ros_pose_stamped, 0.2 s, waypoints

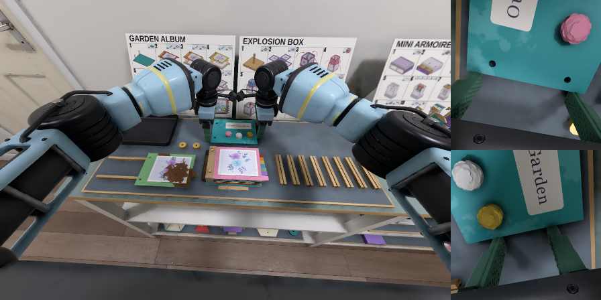R 659 -103 29, 0 -1 -100, 100 0 0, 50. L 657 86 27, 0 2 -100, -100 0 0, 98. Base. Head 3 51. Camera 223 4 440, 63 3 -78, 5 -100 0
right_pose: {position: {x: 0.6587, y: -0.1034, z: 0.0291}, orientation: {x: 0.707, y: 0.707, z: -0.002, w: 0.003}}
right_gripper: {position: 0.0498}
left_pose: {position: {x: 0.6575, y: 0.0863, z: 0.0272}, orientation: {x: -0.708, y: 0.706, z: 0.007, w: 0.004}}
left_gripper: {position: 0.0980}
base: {forward: 0.0000, left: 0.0000, turn_left: 0.000}
head: {pan: 0.051, tilt: 0.892}

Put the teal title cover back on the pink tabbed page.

right_pose: {position: {x: 0.6585, y: -0.0990, z: 0.0364}, orientation: {x: 0.707, y: 0.707, z: 0.001, w: 0.001}}
left_pose: {position: {x: 0.6567, y: 0.0818, z: 0.0345}, orientation: {x: -0.708, y: 0.706, z: 0.003, w: 0.001}}
base: {forward: 0.0001, left: 0.0000, turn_left: 0.000}
